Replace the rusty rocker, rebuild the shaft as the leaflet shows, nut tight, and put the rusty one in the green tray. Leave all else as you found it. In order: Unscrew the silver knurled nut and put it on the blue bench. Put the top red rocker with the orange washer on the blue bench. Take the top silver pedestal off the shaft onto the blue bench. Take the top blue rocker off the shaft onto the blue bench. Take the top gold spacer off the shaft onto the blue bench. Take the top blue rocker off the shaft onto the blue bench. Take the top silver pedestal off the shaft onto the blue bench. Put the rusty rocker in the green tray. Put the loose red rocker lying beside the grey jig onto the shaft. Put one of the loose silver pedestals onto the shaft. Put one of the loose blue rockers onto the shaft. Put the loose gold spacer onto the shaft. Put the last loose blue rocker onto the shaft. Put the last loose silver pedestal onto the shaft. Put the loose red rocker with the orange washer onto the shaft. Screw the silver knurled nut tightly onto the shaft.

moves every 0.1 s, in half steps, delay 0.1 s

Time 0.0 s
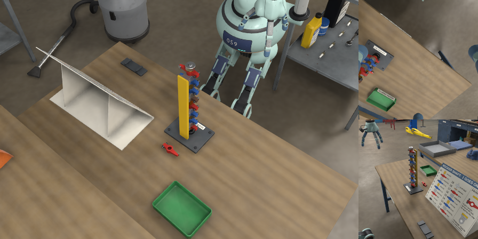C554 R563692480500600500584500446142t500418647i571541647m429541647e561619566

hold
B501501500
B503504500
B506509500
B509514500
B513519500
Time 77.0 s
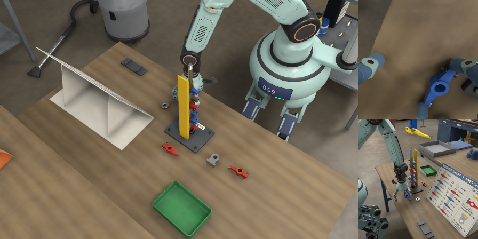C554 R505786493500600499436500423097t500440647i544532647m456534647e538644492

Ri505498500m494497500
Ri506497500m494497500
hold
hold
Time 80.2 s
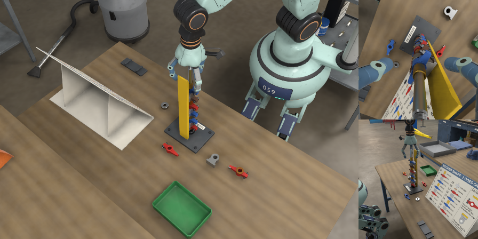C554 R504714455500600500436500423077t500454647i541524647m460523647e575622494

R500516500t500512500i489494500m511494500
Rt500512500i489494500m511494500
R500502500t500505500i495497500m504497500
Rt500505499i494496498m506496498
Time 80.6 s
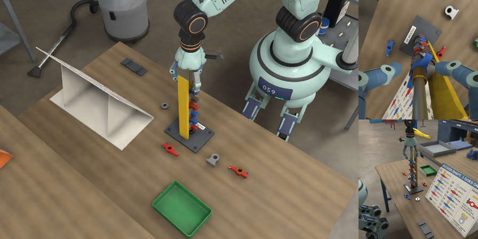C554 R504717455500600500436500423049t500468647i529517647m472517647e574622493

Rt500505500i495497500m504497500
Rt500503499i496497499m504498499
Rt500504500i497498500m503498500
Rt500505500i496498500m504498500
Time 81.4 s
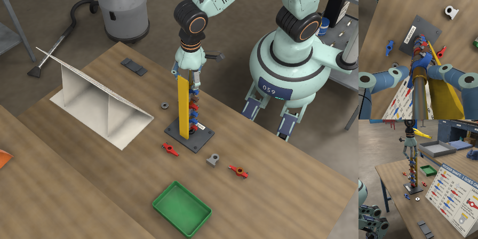C554 R504717455500600500436500423030t500477646i520512646m480512646e574622493

Rt500504500i496498500m504498500
Rt500504500i496497500m504498500
Rt500504500i496497500m504498500
Rt500504500i496497500m504498500
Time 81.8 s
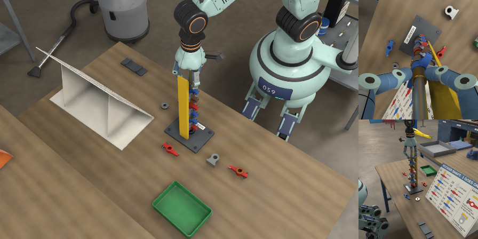C554 R504717455500600500436500423020t500482646i516509647m484509646e574622493

Rt500504500i500501500m499500500
Rt500501500i497499499m502499499
Rt500503498i493496496m507496497
Rt500506497i488493494m511494495
Rt500507496i488493494m512494494
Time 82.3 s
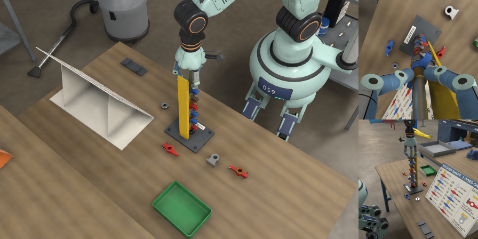C554 R504717455500600500436500423017t500485646i515508647m485508646e574622493

hold
hold
R500494500
R500488500i488495494
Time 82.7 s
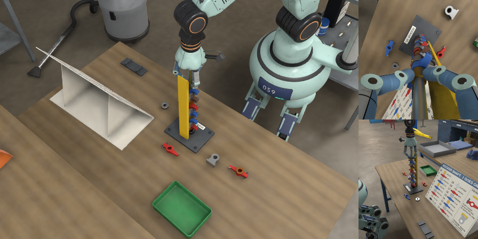C554 R504717455500600500436500423015t500485646i514507646m485508646e574622493

R500474500
R500460500
R499452502
R499450502
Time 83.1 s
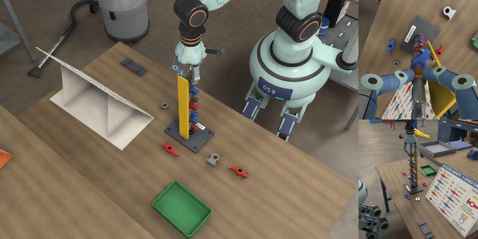C554 R504710455500600500436500423015t500485646i514508646m485508646e576622494

R500448500
R500448500
R500448500
R500448500
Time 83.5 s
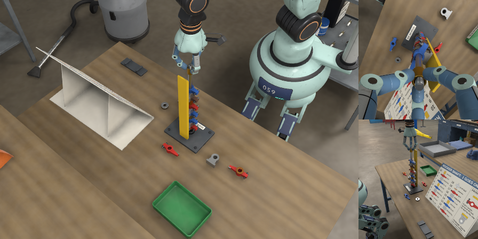C554 R504699455500600500436500423015t500485646i514508646m485508646e578621496

R500450500
R500454500
R500474500
hold
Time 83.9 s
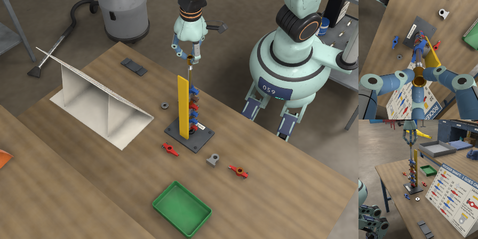C554 R504689455500600500436500423015t500485646i514508646m485508646e579620496

R500500500
hold
R503498497
R521490487
R544484477i488496494m512496494
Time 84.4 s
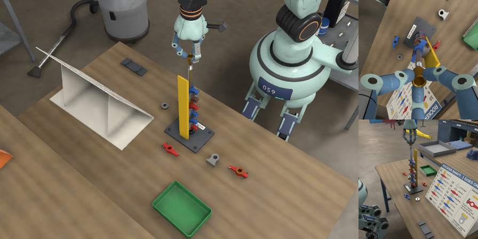C554 R505688454500600500436500423015t500485646i514508646m485508646e580620496

R568494465
R584508454
R583534456
R572560462498500499500
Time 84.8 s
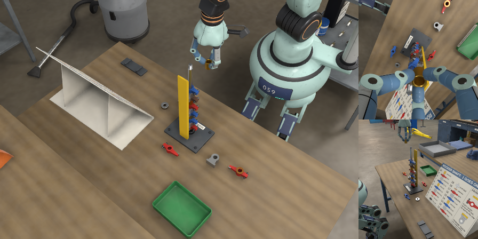C554 R520688446499600500436500423015t500486645i514508646m485508646e587618499

R555580471
R544592477
R538596481
R537596483
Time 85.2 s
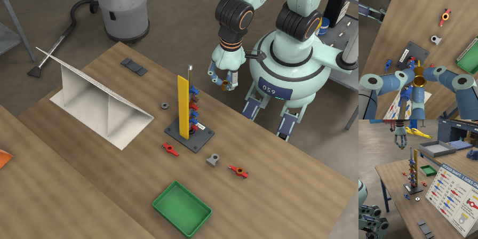C554 R531706440499600500436500423015t500486645i514508646m485508646e589618500

R535596482
R535596482
R535598482
R535596484
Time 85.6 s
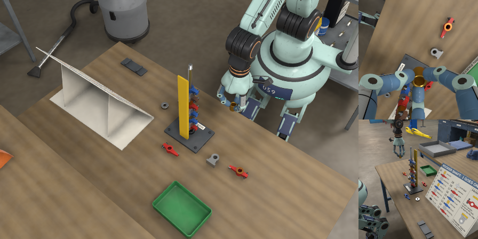C554 R539728436500600500436500423015t500486645i514508646m485508646e586619495

R537598485
R535596482
R535594482
R535594484
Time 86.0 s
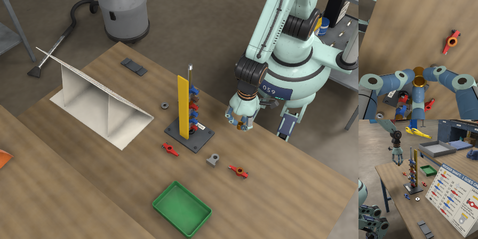C554 R547749432500600500436500423015t500486645i514508646m485508646e580624485

R532596485
R525592486
R518588492
R512580496
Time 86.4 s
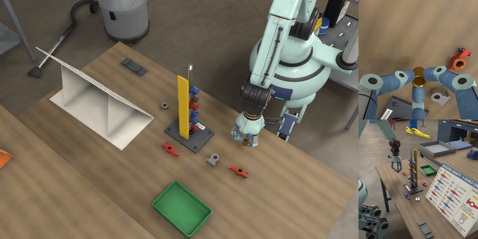C554 R553770429500600500436500423015t500486645i514508646m485508646e575632471

R507566499
R503550499
R500530500
R500516500
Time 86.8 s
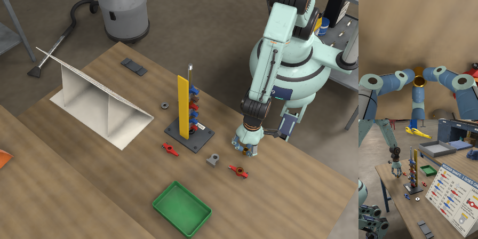C554 R554783429500600500436500423015t500486645i514508646m485508646e570641461

hold
R500502500
hold
Rt500505498i487497494
Rt500504499i490498496m509497496
Rt500501500i497499499m503499499
Rt500499500i501500500m499501500
Rt500497500i503502500m497502500
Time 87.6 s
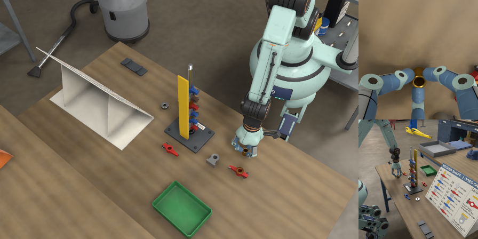C554 R554784429500600499436499423016t500485646i515508646m485508646e570642460

Rt500495500i504503500m496503500
Rt500481500i515510500m485509500
R500494500t500472500i524514500m477514500
R497468501t500465500i530517500m471517500
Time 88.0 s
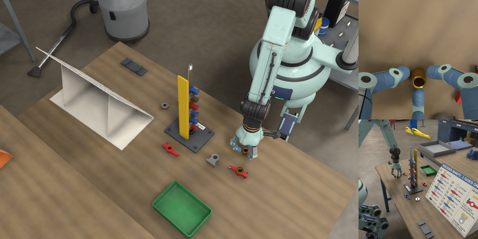C554 R554784429500600499436499423038t500473646i523513646m476514646e569642460

R496440505t500476500m479512500
R486422518497500503500
R474414531493500506500
R465416542493500508500m498501500
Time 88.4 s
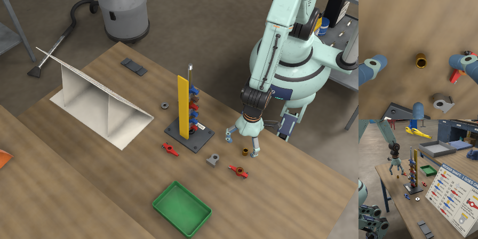C554 R552771431498600497436497423095t500444646i549528646m452528647e573634468

R460420551493500508500
R456420553490500509500
R455418553490500509500
R456420553492500510500
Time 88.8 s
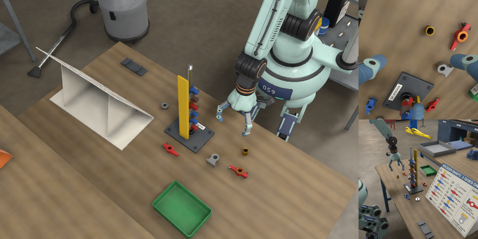C554 R543753442492599489437487424097t500444646i549528646m451528647e580623487

R456420555492500510500
R455420553492502510500
R453420552492502510500
R445426549490500509500
